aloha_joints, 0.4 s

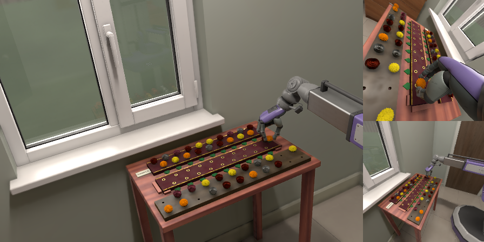R joints -10 94 175 34 -78 -67, 711 220 70, -1 0 -100, 28 96 -1, 21, tips 15 29 121, 24 64 122, 6 64 123, -8 29 65, -17 30 57. Torso joints 468. Camera -427 711 804, 88 -11 -46, -19 -98 -12
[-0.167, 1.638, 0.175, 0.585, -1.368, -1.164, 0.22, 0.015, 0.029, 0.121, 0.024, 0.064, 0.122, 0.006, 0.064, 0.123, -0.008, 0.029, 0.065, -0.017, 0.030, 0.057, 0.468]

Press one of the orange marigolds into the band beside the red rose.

[-0.177, 1.605, 0.186, 0.589, -1.330, -1.176, 0.06, 0.016, 0.045, 0.115, 0.022, 0.056, 0.121, 0.006, 0.055, 0.120, -0.009, 0.029, 0.063, -0.016, 0.030, 0.057, 0.468]
